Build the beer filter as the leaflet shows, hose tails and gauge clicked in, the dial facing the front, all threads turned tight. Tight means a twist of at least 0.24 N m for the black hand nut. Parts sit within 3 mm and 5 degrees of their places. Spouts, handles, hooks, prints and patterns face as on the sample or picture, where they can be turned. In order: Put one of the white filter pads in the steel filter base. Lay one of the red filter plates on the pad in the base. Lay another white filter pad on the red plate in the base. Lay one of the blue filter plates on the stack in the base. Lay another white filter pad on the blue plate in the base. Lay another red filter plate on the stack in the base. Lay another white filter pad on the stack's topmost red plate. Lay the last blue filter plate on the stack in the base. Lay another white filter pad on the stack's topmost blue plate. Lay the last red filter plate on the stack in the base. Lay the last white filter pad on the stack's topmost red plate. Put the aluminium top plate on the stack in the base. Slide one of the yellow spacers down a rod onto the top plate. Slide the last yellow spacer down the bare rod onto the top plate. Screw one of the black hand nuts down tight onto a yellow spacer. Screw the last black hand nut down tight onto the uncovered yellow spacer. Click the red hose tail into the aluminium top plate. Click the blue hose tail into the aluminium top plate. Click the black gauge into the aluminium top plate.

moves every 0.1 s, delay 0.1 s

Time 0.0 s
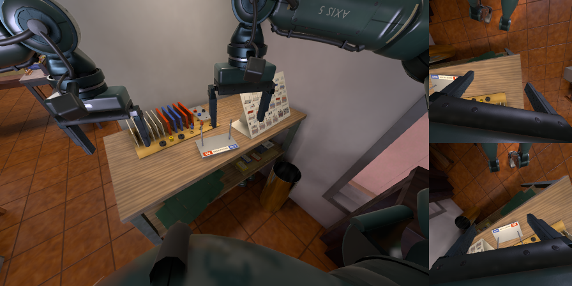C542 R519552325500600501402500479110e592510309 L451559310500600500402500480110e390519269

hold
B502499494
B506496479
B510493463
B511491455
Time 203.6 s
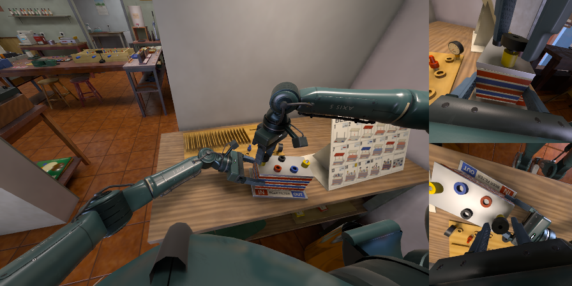C542 R547594332500600501427500431046e615534300 L550613331596528493493500400088e443587285

R500500499500488500500
hold
R500500500500500499480
hold
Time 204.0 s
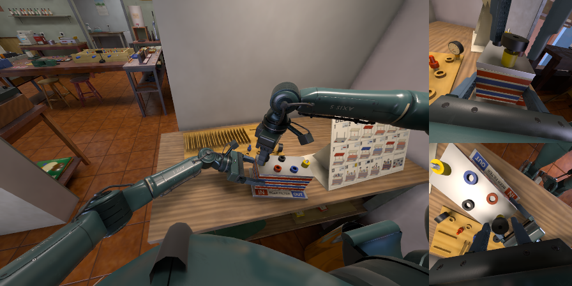C542 R547594332500600501442501419046e615534300 L550613331596528493493500400088e443587285

hold
hold
R500500500500504501500
R500500500500522500500
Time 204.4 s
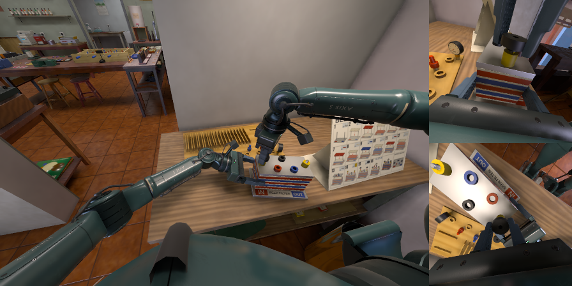C542 R547594332501600501441501419033e615534300 L550613331596528493493500400088e443587284

R500500500500541500500e500498500
R500500500500553500490
R500500500500557500500
R500500500501558500500e501498499
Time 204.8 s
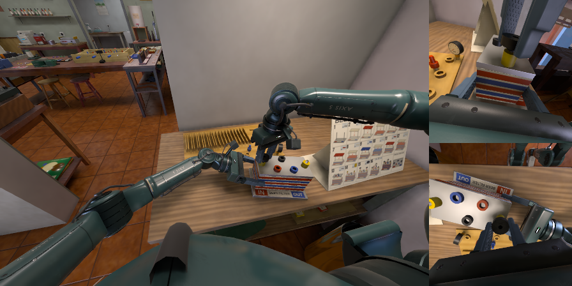C542 R547594332500600501406501466033e615534300 L550613331596528493493500400088e443587284

R500500499501558500500
R499500499500557500500
R499500500500558500500
R499500500501558500500e500498500
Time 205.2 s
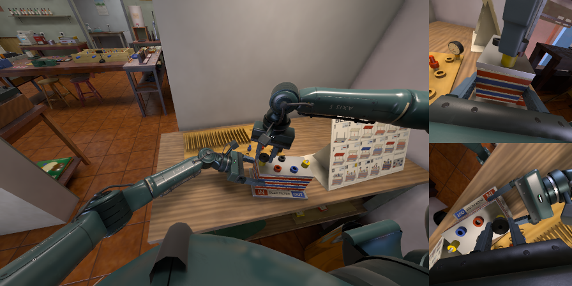C542 R547594332500600500411500546033e615534300 L550613331596528493493500400088e443587284

R499500500501558500500
R499500500500557500500
R499500500500558500500e498497501
R499500500501558499500
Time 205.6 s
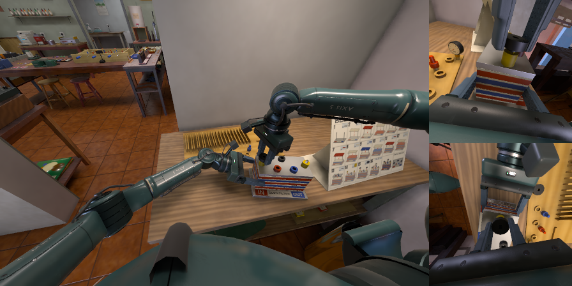C542 R547594332500600500475499597033e615534300 L550613331596528493493500400088e443587284

R499500500500558499500
R499500500500558500500
R499500500501558500500e499497500
R499500500500558500500
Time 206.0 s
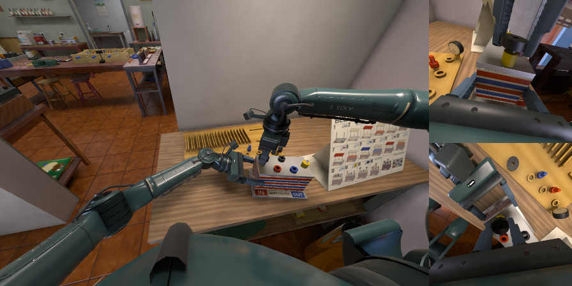C542 R547594332500600501554499584033e615533300 L550613331596528493493500400088e443587284

R499500500500558500500
R499500500500558500500
R499500500500558500500
R499500501500559499500e499496501
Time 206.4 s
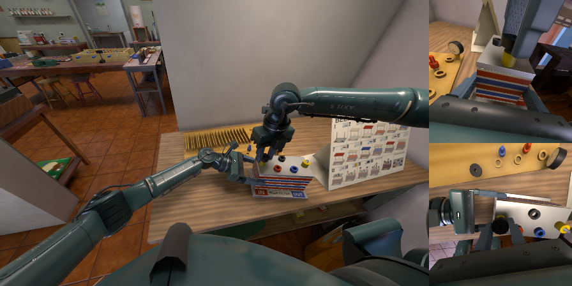C542 R547594332500600501599500517033e615533300 L550613331596528493493500400088e443587285

R499500501500558499500
R500500501500558499500
R500500500500559499500
R500500500500558499500
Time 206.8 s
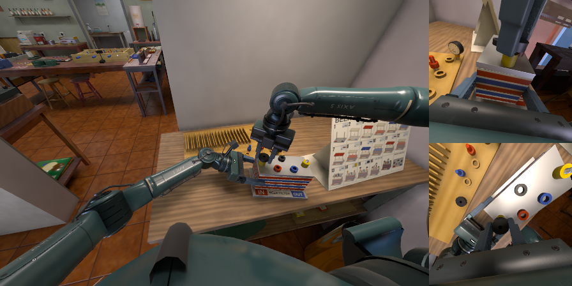C542 R547594332500600501579501438033e615532300 L550613331596528493493500400088e443587285

R500500500500558499500e499497501
R500500500500557499500
R500500500500552499500
R500500500500533500500
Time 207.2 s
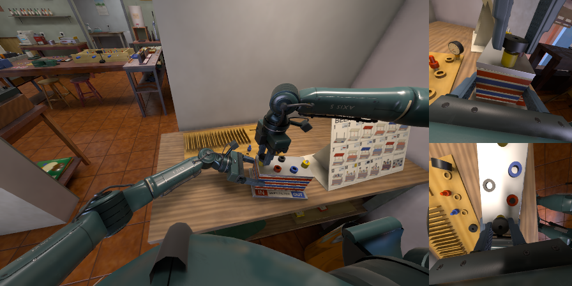C542 R547594332500600501509501400033e615532300 L550613331596528493493500400088e443587284

hold
hold
hold
R500500500500499499512
R500500500500495500500
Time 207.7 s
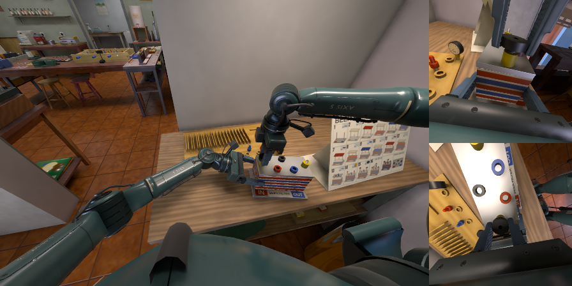C542 R547594332500600501490501401033e615532300 L550613331596528493493500400088e443587284

R500500500500478500500e499497500
R500500500500459500500
R500499500500447500500
R500499500500443500500
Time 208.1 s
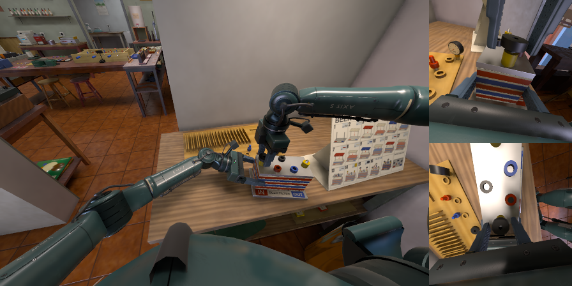C542 R547594332500600501520501402045e615531300 L550613331596528493493500400088e443587285

R500500500500442500500
R500500499500443500500e498500501
R500500500500442500500
R500500500500441500500
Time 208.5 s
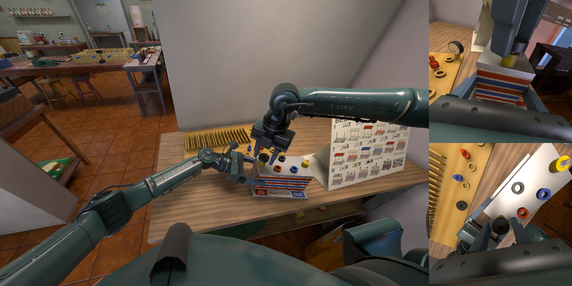C542 R547594332500600501585501447045e615532300 L550613331596528493493500400088e443587284

R500500500500441500500e500500500
R500500500500442500500
R500499499500442500500
R500500500500443500500
